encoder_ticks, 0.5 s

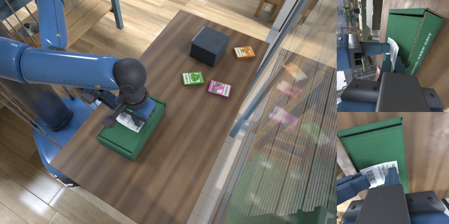R joints -23 29 60 0 -88 -67, 558 -8 75, 0 0 -100, 100 1 0, 0. L joints -45 -6 88 -56 -48 -18, 489 -3 87, 86 1 -51, -51 -1 -86, 13. Torso joints 832. Base. Camera 764 -230 668, -21 43 -88, 88 48 3
1781,2374,2726,2048,1043,1284,0,1533,1981,3047,1413,1499,1847,13,832,0,0,2048

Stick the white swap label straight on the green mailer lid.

1776,2342,2793,2049,1006,1289,0,1702,1860,3285,1708,1442,1602,46,832,0,0,2048
